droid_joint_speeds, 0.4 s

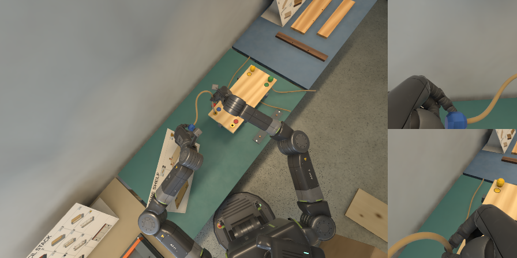R joints 100 17 -67 58 56 -83 104, 699 -109 1229, 37 53 -77, 61 -76 -22, 0, tips 15 37 125, 16 53 126, 6 45 62, -10 43 56, -22 42 51. L joints 102 27 -71 91 57 -85 109, 597 54 1258, 37 -53 -77, -82 -57 0, 13, tips 15 -27 124, 15 -65 125, 7 -45 62, -10 -43 56, -22 -42 51. Torso joints 330. Base. Camera 261 65 2162, 34 -2 -94, -42 -90 -13

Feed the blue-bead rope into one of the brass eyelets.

[-0.04, 0.03, 0.00, 0.04, -0.01, 0.02, 0.01, 1.00, 0.000, 0.000, 0.000, 0.000, 0.000, 0.000, 0.000, 0.000, 0.000, 0.000, 0.000, 0.000, 0.000, 0.000, 0.000, -0.03, -0.02, -0.02, 0.01, -0.04, 0.01, 0.03, 0.99, 0.000, 0.000, 0.000, 0.000, 0.000, 0.000, 0.000, 0.000, 0.000, 0.000, 0.000, 0.000, 0.000, 0.000, 0.000, 0.000, 0.000, 0.000, 0.000]
